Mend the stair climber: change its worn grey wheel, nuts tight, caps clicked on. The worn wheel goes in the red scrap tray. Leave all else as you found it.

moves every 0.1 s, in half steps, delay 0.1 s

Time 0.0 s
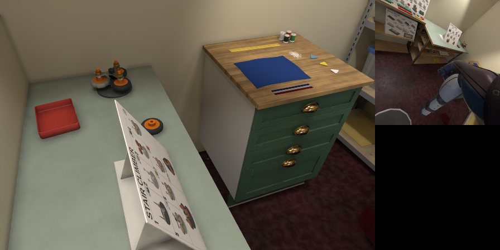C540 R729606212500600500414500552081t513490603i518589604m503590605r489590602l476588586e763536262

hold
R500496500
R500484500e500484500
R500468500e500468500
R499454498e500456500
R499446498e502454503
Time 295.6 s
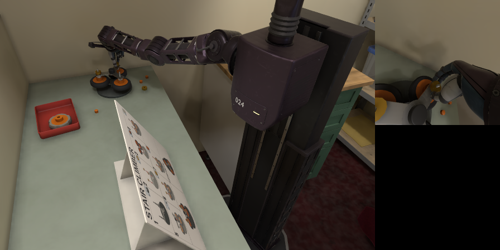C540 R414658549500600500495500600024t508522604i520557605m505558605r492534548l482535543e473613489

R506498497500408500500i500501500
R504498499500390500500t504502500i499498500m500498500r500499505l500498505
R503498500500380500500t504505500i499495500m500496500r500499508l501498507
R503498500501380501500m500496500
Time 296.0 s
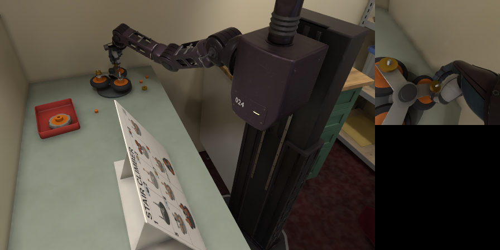C540 R415658549501600499434501575025t510520604i520558605m505558605r492533551l482533546e486623495

R500498500500406503500t502500500i500499500m501500500
R500498497500450503500t501506499i499496499m500497499r500501500
R500498494500510500500t500515496i499493498m500494498r500500497l500500498
R502500496500568497500t501518495i499492498m499493498
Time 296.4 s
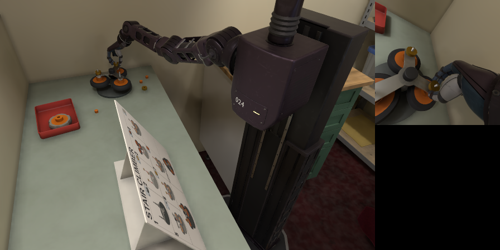C540 R415658550500600500405500532021t513522604i520556605m505556605r492534555l482533550e487617499

R502500496499608499500t501514496i499494498m500495498l501500498
R502500496500624500500t502515495i499493498m500493497r500500498l501500498
R499498496501618501500t502517495i499492498m500492497r500500498
R499498496503600500500t502517494i499491497r500500498l500500498
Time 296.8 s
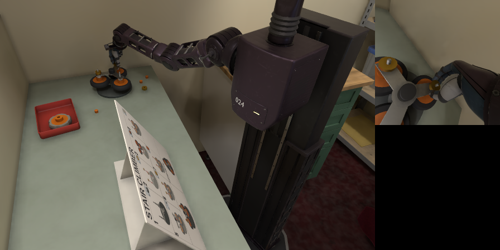C540 R415658549500600499450501587019t513524604i520555605m506556605r492533552l483533547e487622496

R499498496501584499500t503517494r500500498l500500498
R499498496500574500500t503516495i499492498
R503496497500548500500t501506499i499497500m500496499r500501500l501500500
R504498496500516500500t500499500i500502500m500501500r500500501l500500501
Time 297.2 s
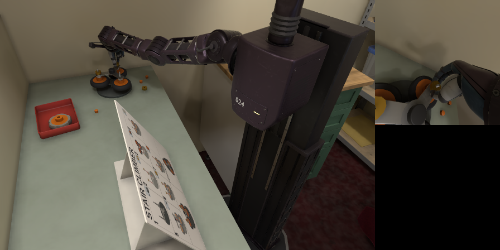C540 R415658549500600500505500600018t511524604i520554605m505556605r492533550l482533545e474613489

R504500496500478500500t501497500i500504500m500503500
R504500496499446501500t501496500i500504500m500503500l500500501
R507498499500428500500i500503500
R506496500500414500500i500502500r500500501
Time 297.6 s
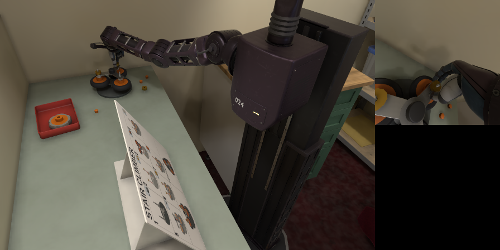C540 R415658549500600500484500599026t512520604i520558605m506560605r492533551l482533546e477617491

R503498500499394499500r500500502l500500501
R503500500499382501500t501505500i500496500m500495500r500501504l500500504
R501498499499378501500t501505500
R501498499500398503500m500495500
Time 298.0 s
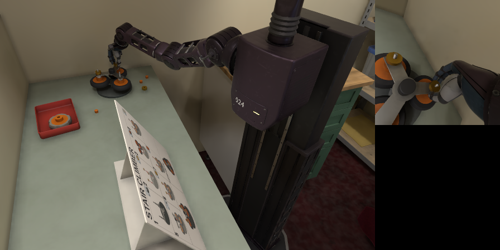C540 R415658549500600499422501563023t513521604i520557605m506557605r492534554l482532549e488622497

R500496497501442501500i499499500m500499500
R500498494500498500500t501511497i499496499m500497498r500500499l500500498
R500500494500556500500t501517495i499492498m499494497r500500497
R502500496500596500500t501513496i499494498m499496498l501500498
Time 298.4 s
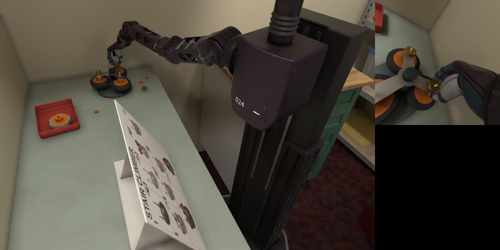C540 R415658550500600499408501539020t512523604i520556605m506555605r492534555l482533549e488617500

R500498494500618500500t503514496i499494498m500495498r500500498l501500498
R499498496500622500500t503515495i498492498m500494498r499500498
R499498496503606500500t504517494i498491497m500493497r499500498l500500498
R499498496503586500500r500500498l500500498
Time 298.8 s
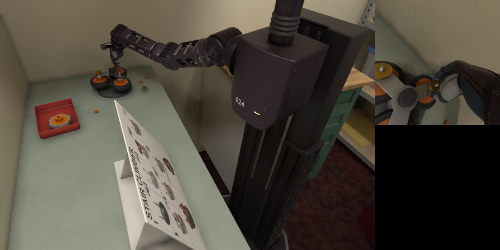C540 R415658549500600499462501593018t511524604i520556605m505555604r492534551l483533547e485621495

R496498496501574499500t504519494i499489497m500492497r500500498
R497496497500558500500t502509498i500495499m500496499r500500499
R501496499t501500500i500500501m500499500r500500501l500500501
R500498497500494500500t502498500i500503500m500502500
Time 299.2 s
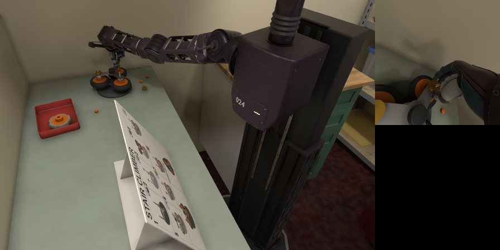C540 R415658549500600499507501600019t509524604i520555605m505555605r492534550l482533545e473611489

R502498496500460500500t502497500i500504500m500503500
R504498496500438500500
R507498499500428500500i500501500
R504498499500410500500
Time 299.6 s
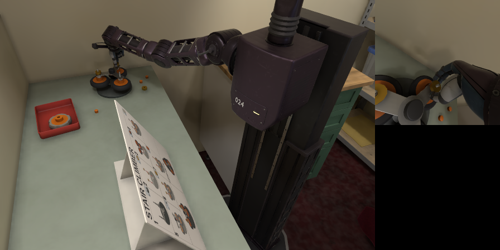C540 R415658549500600499478501598026t511521604i520559605m505559605r492534551l482533546e479617492

R501498499500390500500t502504500i500496500m501496500r500500505l500500504
R503498500500380500500t502503501
R503498500501382501500t502501501i500496501m500496501
R500498497500416503500t501504499i499499499m500499499
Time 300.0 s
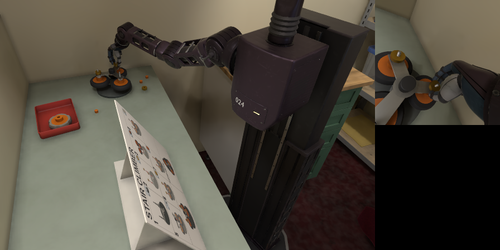C540 R415658549501600499417501556022t512522604i520557605m506556605r492534555l482533550e489621498

Rt501512497i499494498m500496498r500500498l500500498
R500498494500522500500t501518494i499491497m500494497l501500498
R502498496501578499500t500513496i499495498m500496498r500500497e504538480
R502498496501612499500t501514496i499494499m500494498l501501498
